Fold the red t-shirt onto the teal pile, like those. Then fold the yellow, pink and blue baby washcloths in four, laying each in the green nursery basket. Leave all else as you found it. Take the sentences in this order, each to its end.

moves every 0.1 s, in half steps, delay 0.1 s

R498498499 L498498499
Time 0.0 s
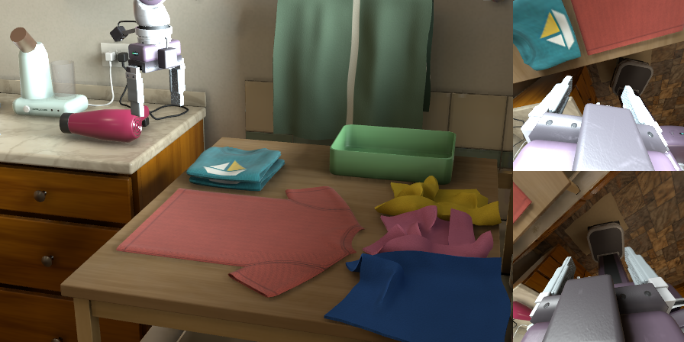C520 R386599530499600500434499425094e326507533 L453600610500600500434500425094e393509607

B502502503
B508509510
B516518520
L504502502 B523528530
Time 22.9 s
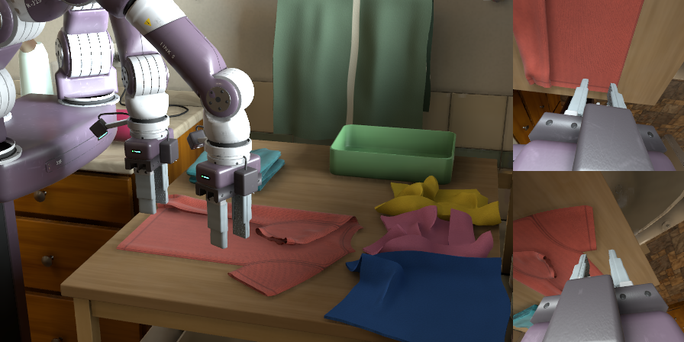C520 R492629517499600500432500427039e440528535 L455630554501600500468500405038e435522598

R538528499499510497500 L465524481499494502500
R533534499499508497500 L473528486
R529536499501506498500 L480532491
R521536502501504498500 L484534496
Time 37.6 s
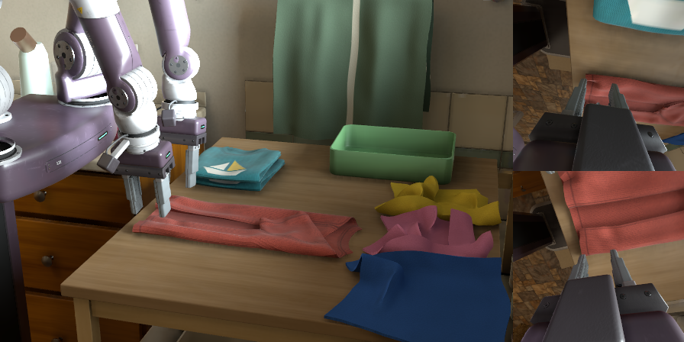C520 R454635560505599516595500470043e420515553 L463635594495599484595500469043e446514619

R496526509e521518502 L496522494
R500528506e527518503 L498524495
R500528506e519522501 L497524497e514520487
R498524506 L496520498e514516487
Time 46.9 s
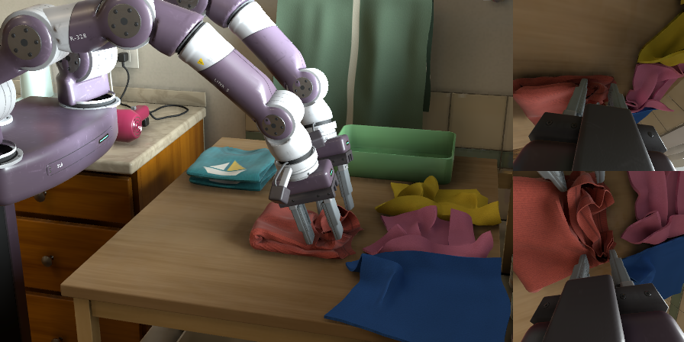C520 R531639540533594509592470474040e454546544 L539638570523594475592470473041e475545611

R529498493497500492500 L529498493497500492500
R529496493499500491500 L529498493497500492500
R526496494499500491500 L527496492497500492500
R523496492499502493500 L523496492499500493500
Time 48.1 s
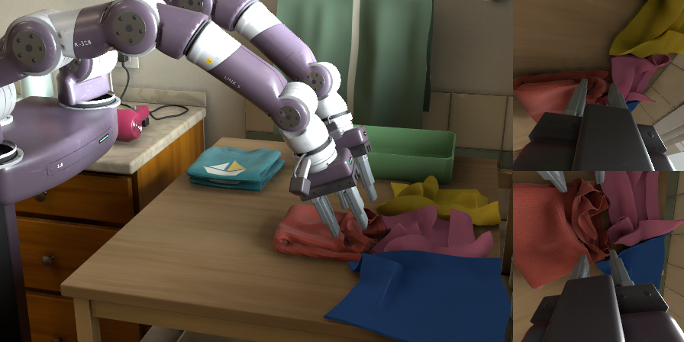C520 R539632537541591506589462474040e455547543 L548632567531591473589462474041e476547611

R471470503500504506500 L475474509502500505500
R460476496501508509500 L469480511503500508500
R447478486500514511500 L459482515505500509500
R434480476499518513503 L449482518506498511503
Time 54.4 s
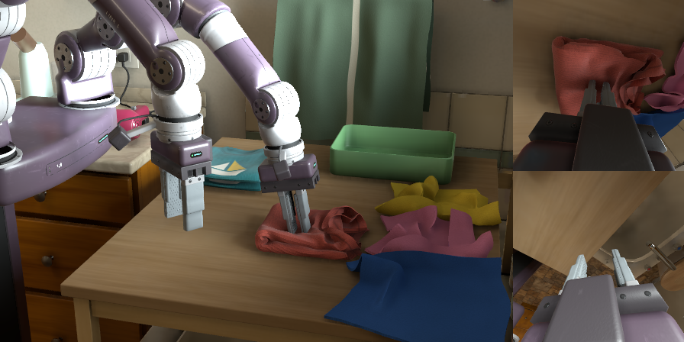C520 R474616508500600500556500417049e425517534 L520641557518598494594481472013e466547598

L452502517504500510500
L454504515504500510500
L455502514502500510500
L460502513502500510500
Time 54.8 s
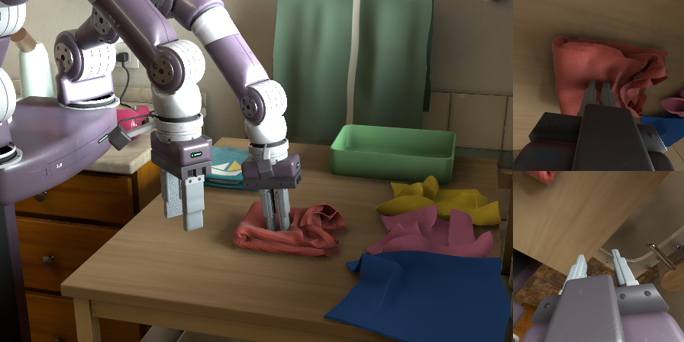C520 R474616508500600500556500417049e425517534 L511642560511599497595488472013e464542598

L464502513502500510500
L471502512
L476502510502500505500
hold
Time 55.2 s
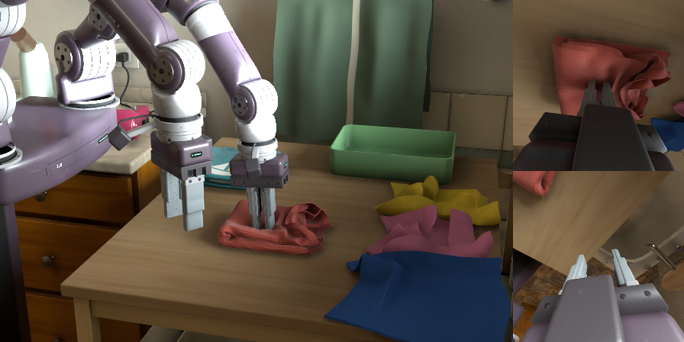C520 R474616508500600500556500417049e425517534 L504642562507600498596493472013e462540599

L492502503
hold
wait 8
L501502503499500502508
L504502502499500502516
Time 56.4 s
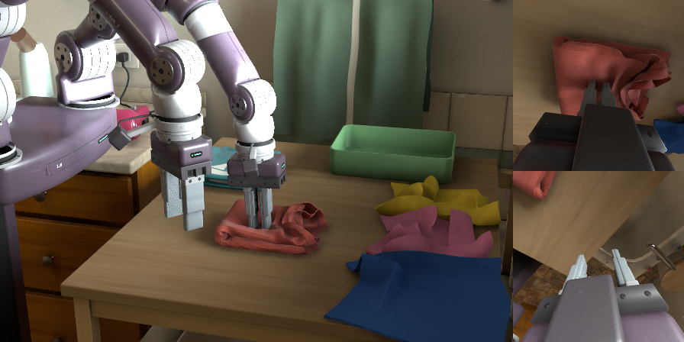C520 R474616508500600500556500417049e425517534 L503642562505600498596494472013e462539598

L506502500
L506502500500500500508
L509502499
L509502499500500500509
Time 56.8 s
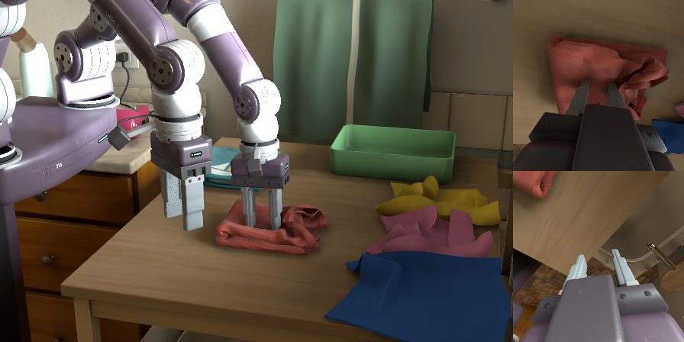C520 R474616508500600500556500417049e425517534 L505642562505600498596495472037e463540598

L509502499
L506502500500500500508
L506500500
L508500501500498500509
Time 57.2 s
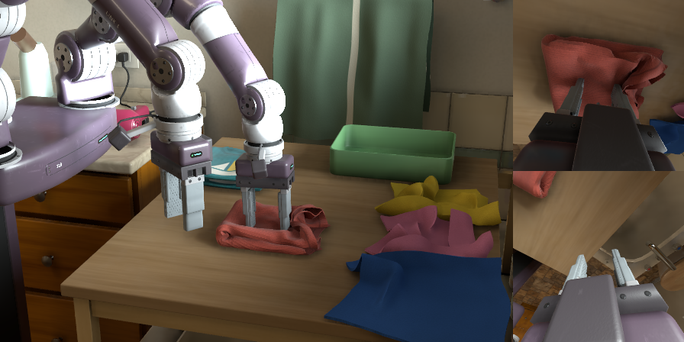C520 R474616508500600500556500417049e425517534 L507642561505600499596495471053e464542598

L509500499
L509502499498500499508
L509502499
L509500499500500500508
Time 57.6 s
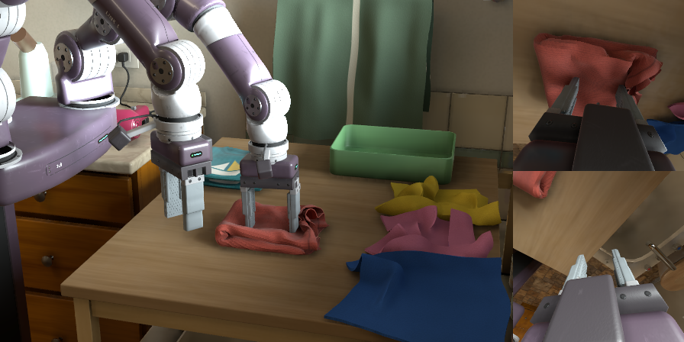C520 R474616508500600500556500417049e425517534 L509642561504600498596495472070e464543598

L509500499
L509500499499500497508
L509500499499500497500
L507500499498500499508
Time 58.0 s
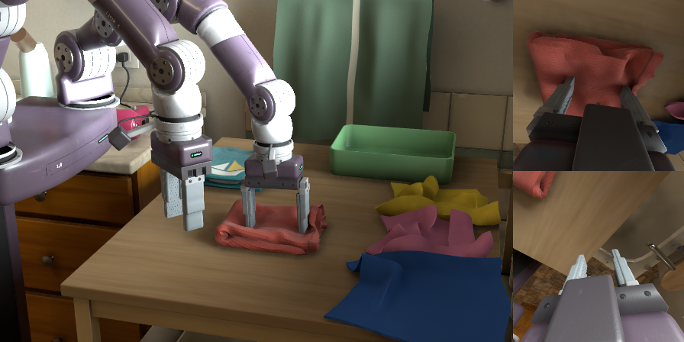C520 R474616508500600500556500417049e425517534 L511642560505600498596495472087e465545598

L507502499
L509500499
L506500500501500498500
hold
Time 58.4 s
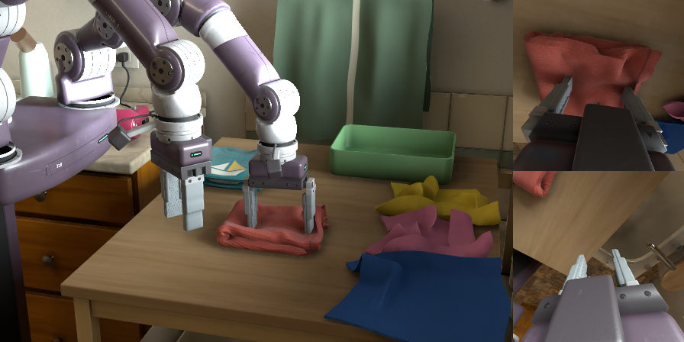C520 R474616508500600500556500417049e425517534 L513642559504600498596496472094e466546598

hold
L499492502499500497497
L497482501
L495472502
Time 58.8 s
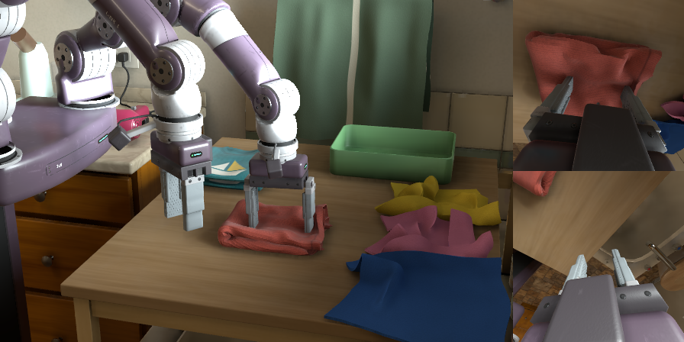C520 R474616508500600500556500417049e425517534 L513641559505600499596495472091e466546598

L494468504
L491470505
L490472504500500500495
L484478506
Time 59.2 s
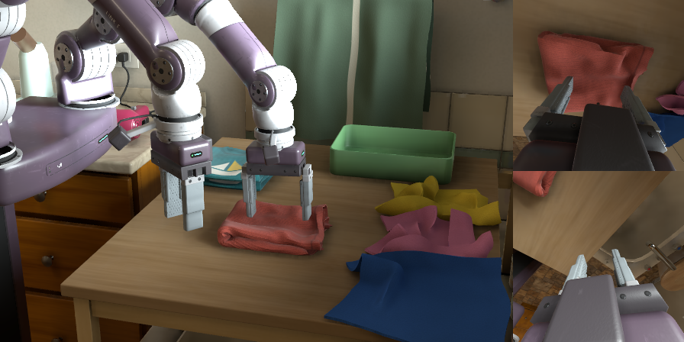C520 R474616508500600500556500417049e425517534 L511635560505600498596494472086e464541599

L480480507500500500492
L469484511499500497500
L462484512499500497492
L454484515499500497500
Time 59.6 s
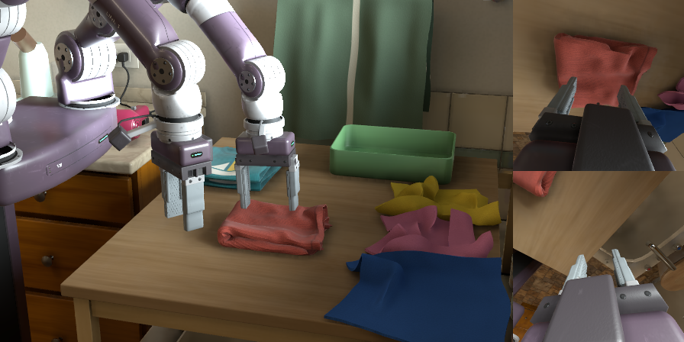C520 R474616508500600500556500417049e425517534 L506631561507600498596493472070e461536600

L450486516498500495491
L447488517498500495500
L449488518500500496493e470464509
L452490517500500496500e474468506
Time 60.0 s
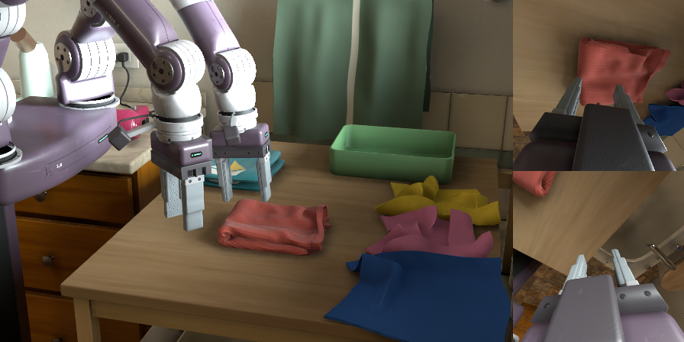C520 R474616508500600500556500417049e425517534 L496629564510599496595489472054e454527603

L458492513499500497496e476474505
L465494511501500498500e482484506
L475494509501500498500e487490505
Le494494504
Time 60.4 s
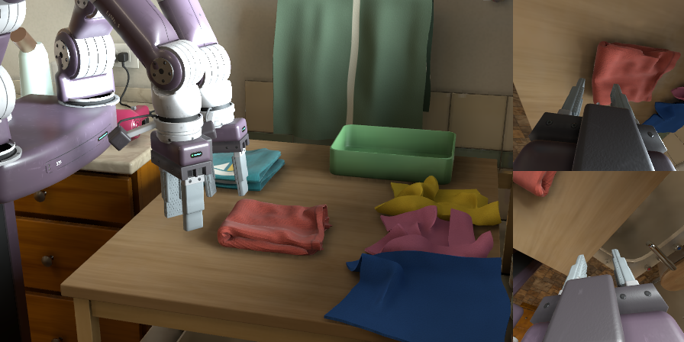C520 R474616508500600500556500417049e425516534 L488627567513599496595486472050e448521604

hold
hold
hold
hold
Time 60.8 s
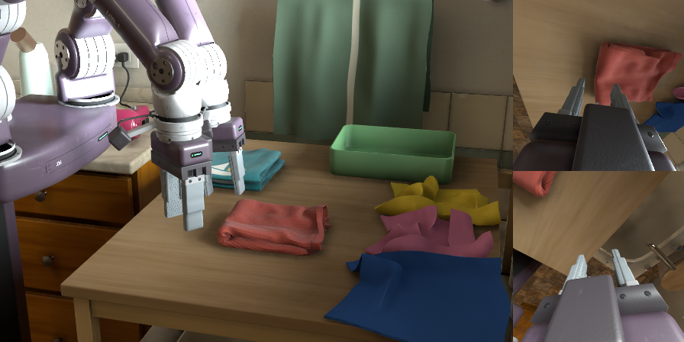C520 R474616508500600500556500417049e425516534 L487627567513599496595486472050e447521605

hold
L498498504
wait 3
L502502501499500497500
L504508500498500495500
L507512499497500492500
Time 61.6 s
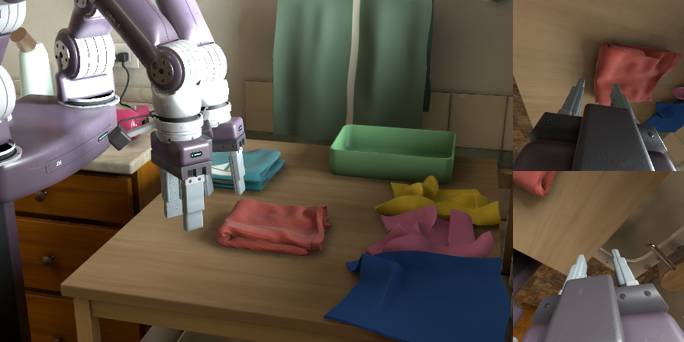C520 R474616508500600500556500417049e425516534 L487628567514599496595486472050e447521605

L509514499497500492500
L512516498497500492500
L512518498497500492500
L509520499499500493500
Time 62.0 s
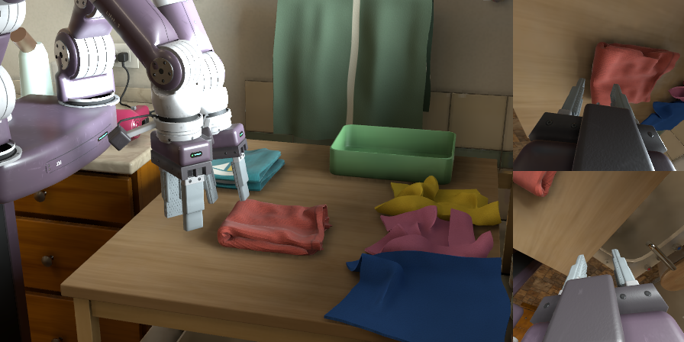C520 R474616508500600500556500417049e425516534 L490631566519598494594480473050e448522604

L506520500498500495500
L504522500498500495500
L504524500
L504526500499500497500
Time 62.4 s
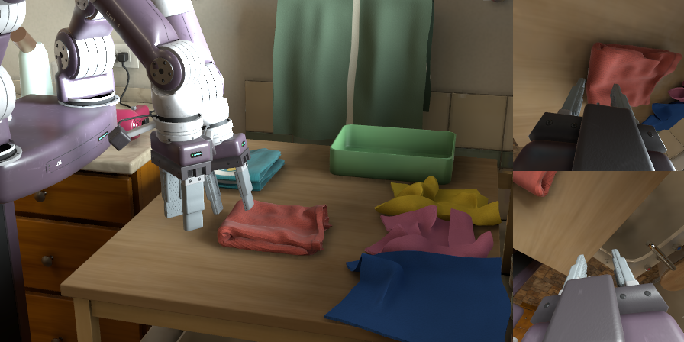C520 R474616508500600500556500417049e425516534 L492636566523597493593476473050e450525602

L504526502499500497497
L504520502
L501514503500500500495
L497508501
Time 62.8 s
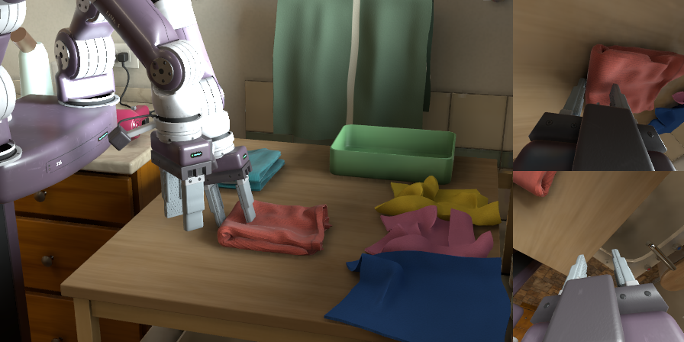C520 R474616508500600500556500417049e425516534 L493641566524597493593475473047e452529600

L495502502499500497493
L495498502
L494498504500500500494
L494500504
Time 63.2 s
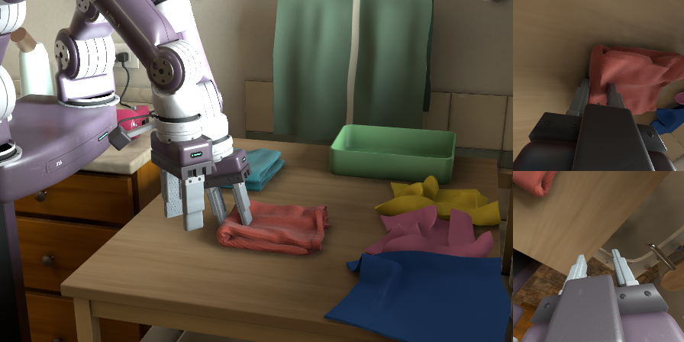C520 R474616508500600500556500417049e425516534 L492642566525596492593474473035e452530599

L494502504500500500494
L494500504
L494500504500500500494
L494500504
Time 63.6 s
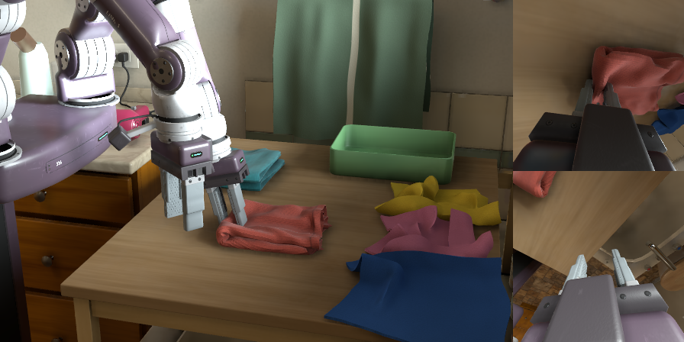C520 R474616508500600500556500417049e425516534 L491643566525597493593474473024e451530599

L494500504500500500493
L494500504
L494500504500500500496
L494500504
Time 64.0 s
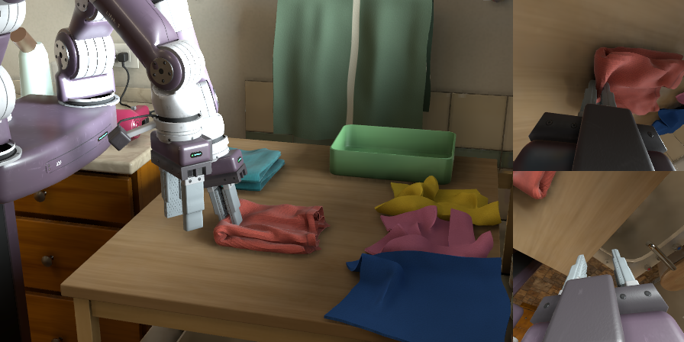C520 R474616508500600500556500417049e425516534 L490643566525597493593474473012e451529599

L492502503
L492502503
L494502504499500502495
L495502502499500502495
